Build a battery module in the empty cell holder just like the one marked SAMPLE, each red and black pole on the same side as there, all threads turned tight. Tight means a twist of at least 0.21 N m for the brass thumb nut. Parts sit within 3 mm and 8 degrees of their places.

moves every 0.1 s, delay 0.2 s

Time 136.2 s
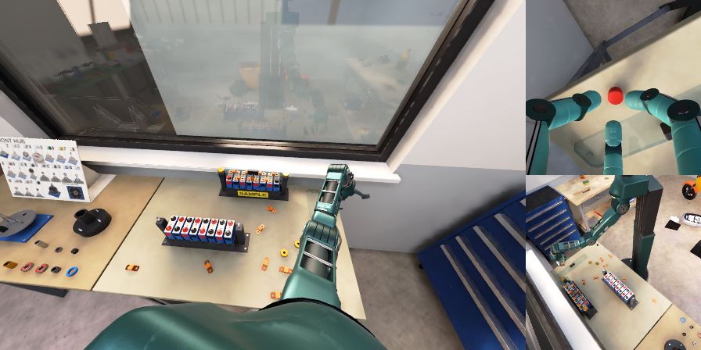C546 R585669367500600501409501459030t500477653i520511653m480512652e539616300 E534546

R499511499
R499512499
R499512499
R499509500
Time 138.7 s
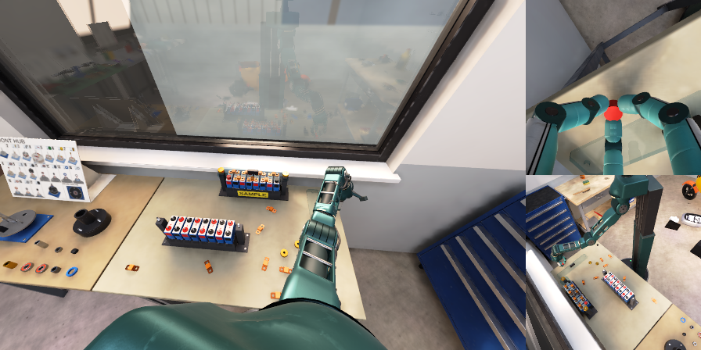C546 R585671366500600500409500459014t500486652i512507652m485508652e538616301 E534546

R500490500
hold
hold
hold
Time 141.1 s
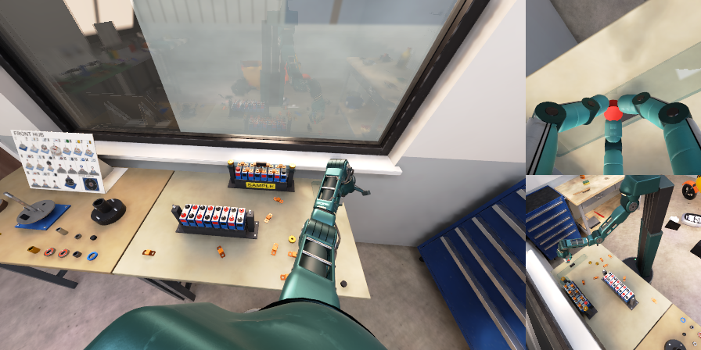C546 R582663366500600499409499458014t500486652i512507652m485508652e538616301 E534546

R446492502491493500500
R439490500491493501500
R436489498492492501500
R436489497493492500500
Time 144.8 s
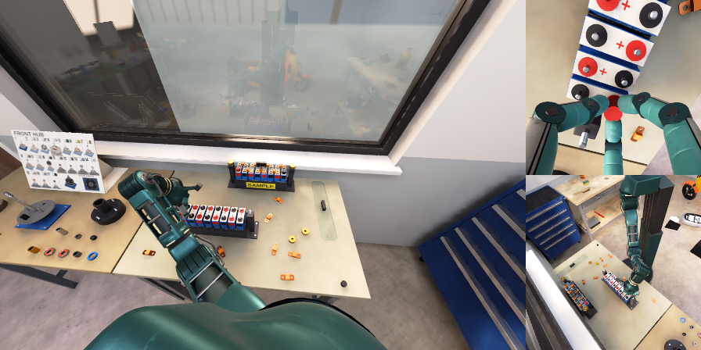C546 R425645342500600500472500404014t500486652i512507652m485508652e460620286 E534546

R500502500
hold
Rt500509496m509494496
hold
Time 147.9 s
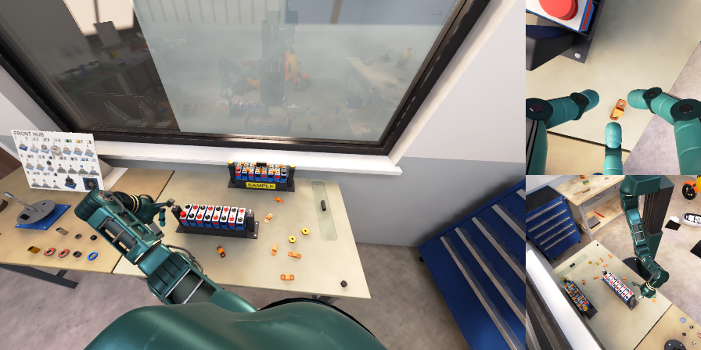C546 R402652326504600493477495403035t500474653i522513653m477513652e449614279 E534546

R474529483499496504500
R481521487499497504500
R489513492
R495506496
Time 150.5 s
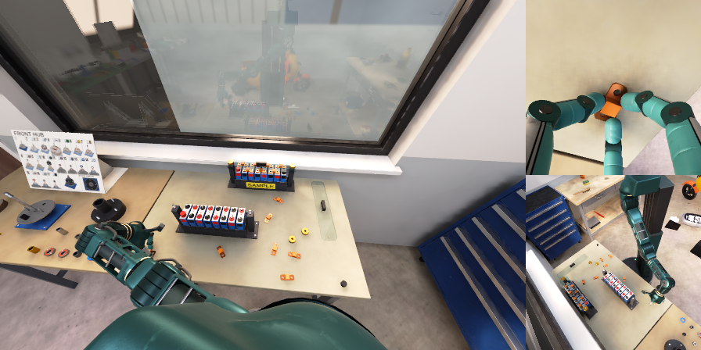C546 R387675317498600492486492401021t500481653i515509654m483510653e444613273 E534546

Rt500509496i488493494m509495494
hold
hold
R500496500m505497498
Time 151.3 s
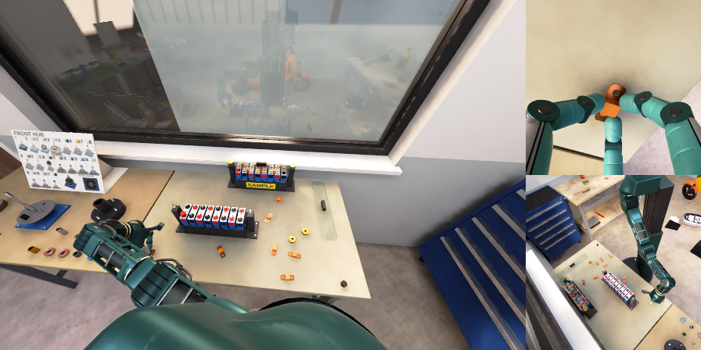C546 R388673317499600491486491401017t500482652i514508652m487508651e444613273 E534546

R524459521497502498500i490492494m505497498
R529457524497502498500i490492494
R532458526497501498500i490491494
R533462525497501499500i490491494
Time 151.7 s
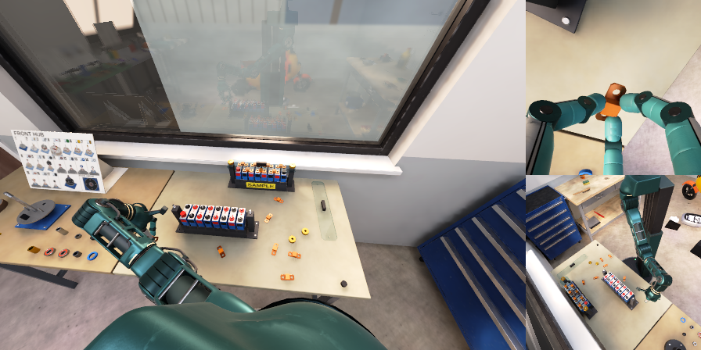C546 R396656325501599488483488402016t500482652i514508652m487508651e446612278 E534546

R531466524498501501500i490491494
R529472522i490491494m504497498
R527478521500500501500i490490494m504497498
R524485520500499501500i490490494m504497498
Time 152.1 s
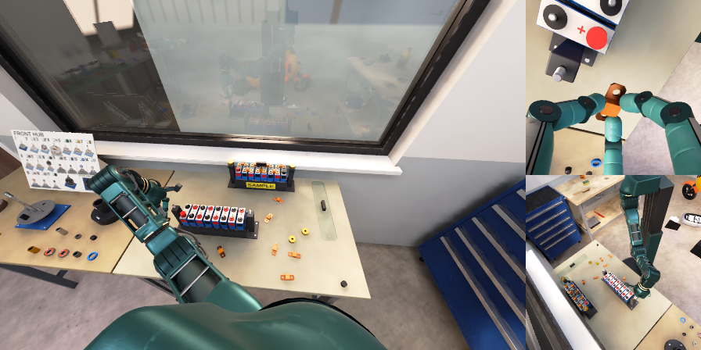C546 R411640335500599485482485403016t500482652i514508653m487508651e451610287 E534546

R522492519501498501500i490490494m504497498
R521500518501497501500i490490494m504497498
R519507517501497501500t501508496i490490493m504497498
R516512515501497500500t501507497i492491495m502498499
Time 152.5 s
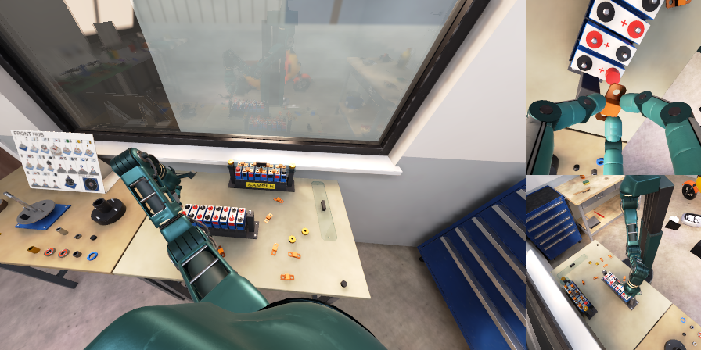C546 R421634344499599486484486402016t500482652i514508653m487508651e456609293 E534546

R513514513501497500500t501506497i493492495m499500500
R509511510i493492495
R505508506501499501500i492491495m500499500
R502504502i493492495m501499499
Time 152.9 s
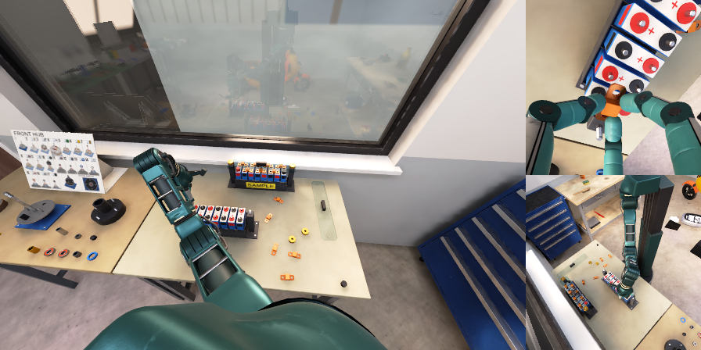C546 R428639350499599487489486402017t500482652i514508652m486508651e462612295 E534546

R501501500500499500500t500502500i496497498m506496497
Rt500501500i498499499m507496496
Rt500498503i503502505m501500502
Rt500499503m499501503
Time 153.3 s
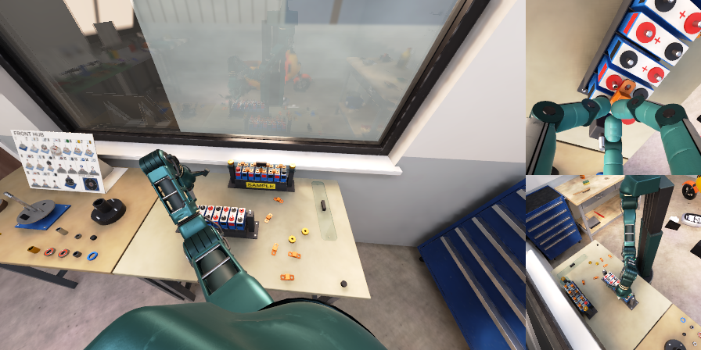C546 R429641351498599487490487401005t500488649i506503648m488507650e463613295 E534546

Rt500500502i502501503m499501503
Rt500503501i497498501m502499501
Rt500496500i506504500m496502500
Rt500489500i512507500m491505500
Rt500487500i514508500m489507500
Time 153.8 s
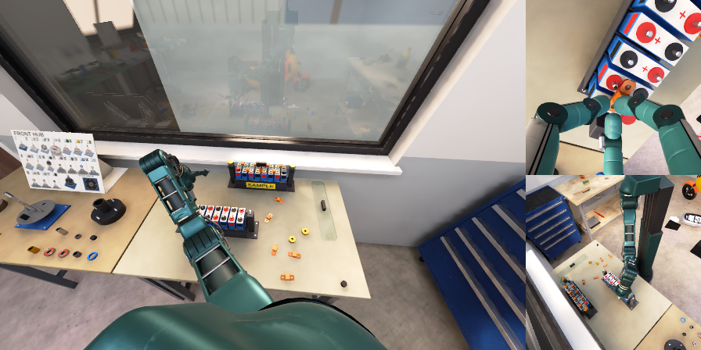C546 R429641351498599487490487401006t500488652i508505652m489506652e463613295 E534546

Rt500491500
hold
hold
hold
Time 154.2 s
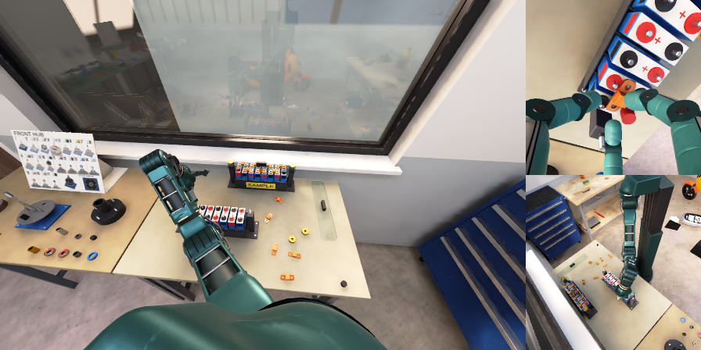C546 R429641351498599487490487401031t500476652i520512652m480512652e463613295 E534546

hold
R500500501500505503500
R499499502501511507500t500503500i497498500m502499500
R497499504501521513500t500501499i497499499m502499499
R495498506501530518500t500505498i493496497m506496497
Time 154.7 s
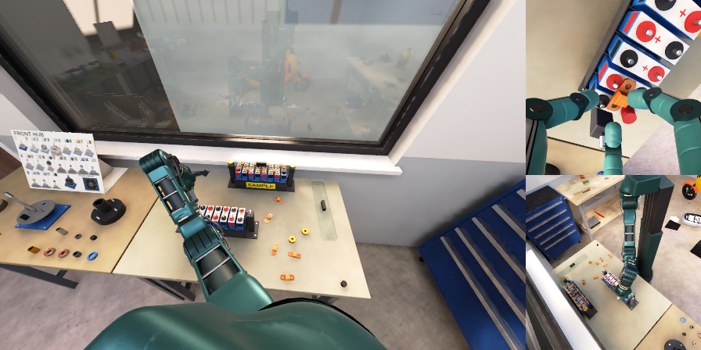C546 R429641351496599487487487402034t500475652i522513653m478513652e464614295 E534546

R494497508501537523500t500503500i498499500m503498500
R493496510500542526500t500502500i497498499m503499499
R494496510499543527500t500504499i495497498m505497498
R494496510498543528500t500499501i501500501m499501501
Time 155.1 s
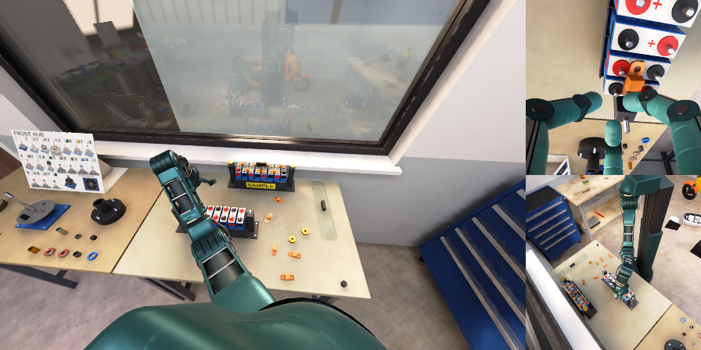C546 R426640354467594498452481415024t500479651i517510651m482510651e468618295 E534546

R494496510497543529500t500501500i498499500m502499500
R495495509496542529500t500498501i504502502m497502502
R496494508495541529500
R498495506494540528500m498501501
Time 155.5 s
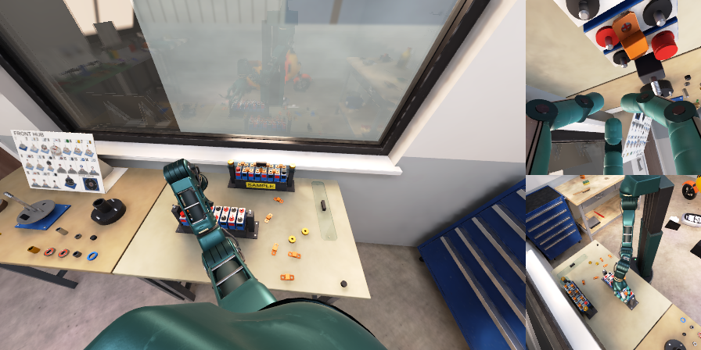C546 R422637359438573529423451459022t500480652i516509651m483510651e473625291 E534546

R499495504492538528500
R500495502491537528500
R502496500489537527500
R503496499488537527500
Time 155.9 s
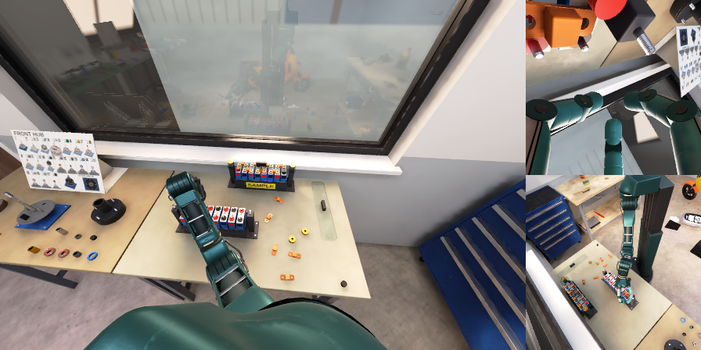C546 R421634363440550562442419508025t500479652i518510652m482510652e476631285 E534546

R504498497486537526500
R504499495485537525500
R506500494484537525500
R506502493483538525500
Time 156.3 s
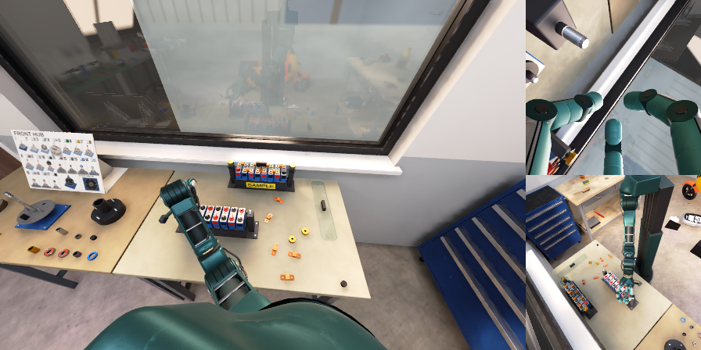C546 R423633363463542583493410543025t500479652i518511652m482511652e475633281 E534546

R506503491482539525500
R506504490482539525500
R506504489481540526500
R506505488480540526500
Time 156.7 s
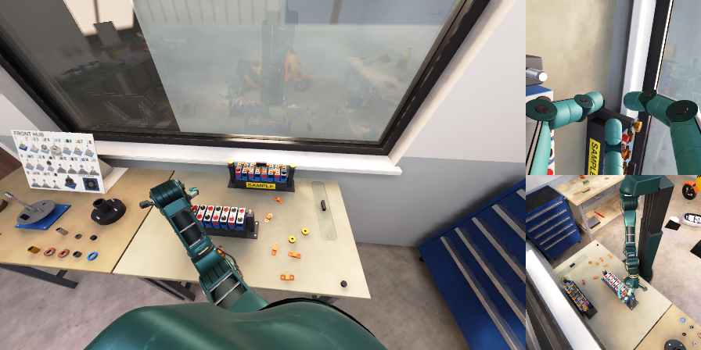C546 R426634360494555583553431549025t500479652i518511652m482511652e472631281 E534546

R506506488480541525500
R505506488480541524500
R503507488479541524500
R503508489479541523500
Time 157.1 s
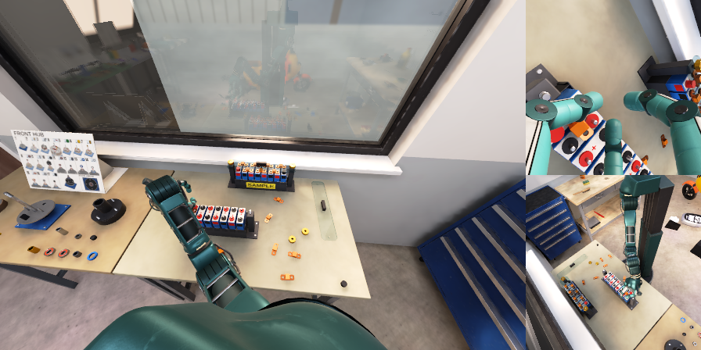C546 R429637354514578561595471516025t500479652i518511652m482511652e470629283 E534546

R502506491481538520500
R500504493484532517500
R500503495488523513500
R500502497493514508500
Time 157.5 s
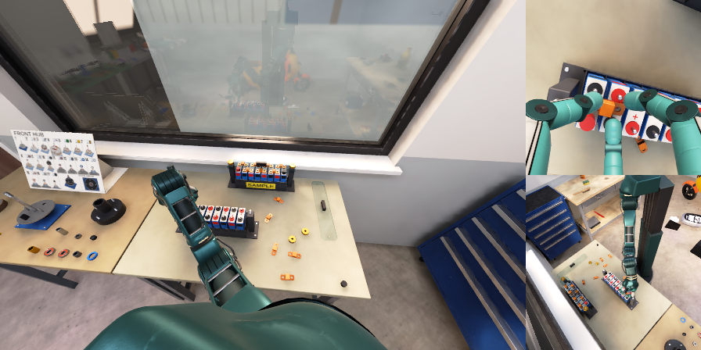C546 R430640349511595530594499467026t500479652i518511652m482511652e471627286 E534546

R500501498497506503500
R500501499499502501500
hold
hold
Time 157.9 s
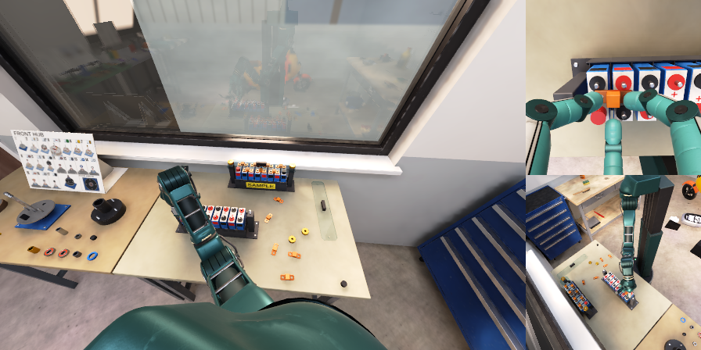C546 R429641346501599513579507439025t500479652i518511652m482511652e472627287 E534546

hold
R500501500
R500503499
R500505499500500499500
R500506500
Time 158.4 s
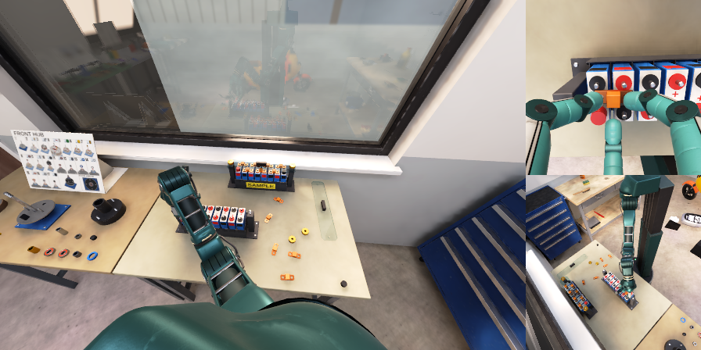C546 R429642346501599512579507439025t500479652i518511652m482511652e472627287 E534546

R500507500
R500507500
R500505500
R501504500
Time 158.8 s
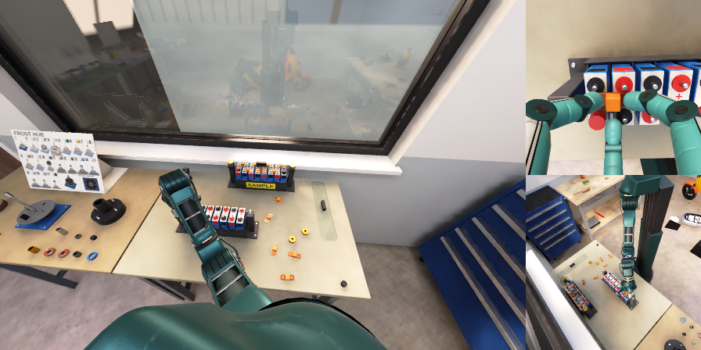C546 R429644346501599512579506439025t500479652i518511652m482511652e473628286 E534546

R501503500t500500501
hold
hold
hold
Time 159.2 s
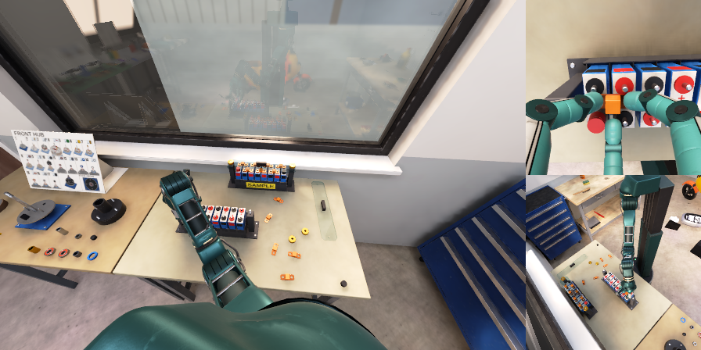C546 R429646346501599513579507439025t500479652i518511652m482510652e473629286 E534546

Rt500503500i498499500m501499501
Rt500505500i496498500m503498501
R500502500t500505500
Rt500505500i496498500m504498500
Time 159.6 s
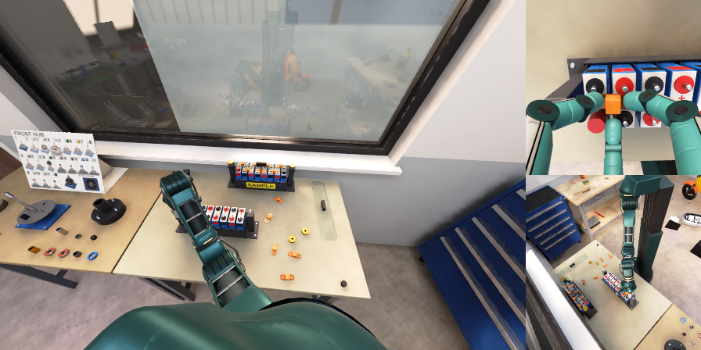C546 R429646346501599513579507439023t500481653i518510652m483510652e473629286 E534546

Rt500500499i500500499m504498500
Rm504497500
Rt500499500m504498500
Rm504497500
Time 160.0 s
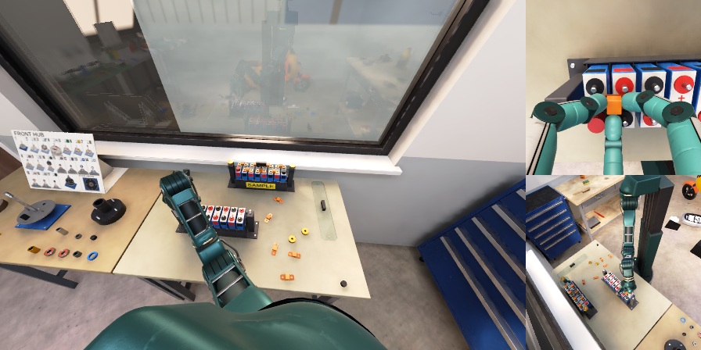C546 R429646346501599513579507439017t500484653i516509652m487507652e473629285 E534546

Rt500502499i497498499m503498498
Rt500506497i492495497m507496495
Rt500509495i488493494m511494492
Rm510494494
